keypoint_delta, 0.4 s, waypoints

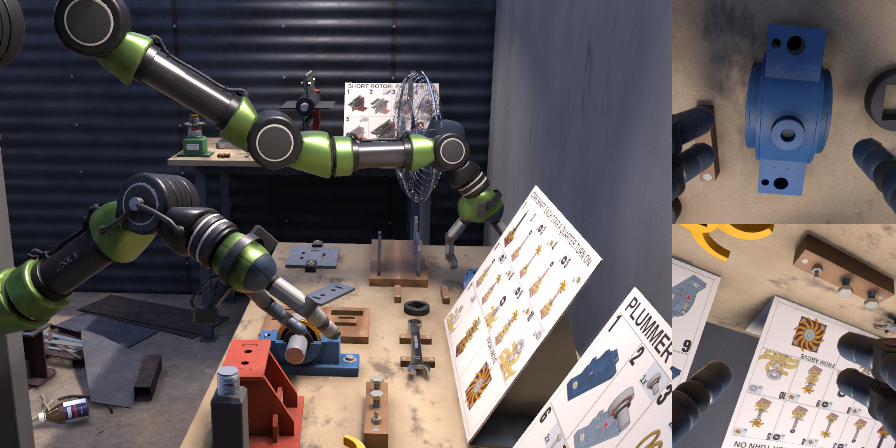R -27 358 847, 69 70 17, -43 21 88, 60, tips 0 -39 146, 12 39 147, -12 38 147. L 290 479 1458, 0 100 0, 99 0 -13, 80, tips 0 49 146, 12 -48 147, -12 -48 147. Base. Camera 1350, 0 27 96, 100 0 0

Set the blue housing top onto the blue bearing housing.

R500500500502499496498501504t500500500i500500500m500500500 L501536500501500502501500501t500500500i500500499m500500499 B500500500
